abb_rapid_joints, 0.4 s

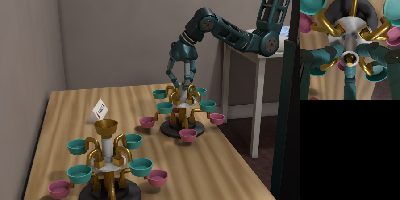R joints 6 7 113 -25 -87 -145, 453 -87 176, 2 0 -100, -69 73 -1, 24, tips 0 -20 152, 17 10 152, -18 10 152. Torso joints 786. Base. Camera 1191 1026 598, -45 -83 -34, -88 48 -2
MoveAbsJ [6.1,7.3,112.5,-24.9,-86.6,-145.4], vmax, fine, tool0;
g_MoveTo 23.5;
Set_thumb [0.0,-20.1,152.3];
Set_index [17.1,9.9,152.0];
Set_middle [-17.6,10.2,152.0];
Set_torso [785.6];
Set_base [0.0,0.0,0.0];

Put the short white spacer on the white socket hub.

MoveAbsJ [6.3,7.1,112.8,-24.0,-86.1,-146.6], vmax, fine, tool0;
g_MoveTo 9.0;
Set_thumb [0.0,-16.8,151.2];
Set_index [12.1,7.5,150.1];
Set_middle [-13.5,7.7,150.5];
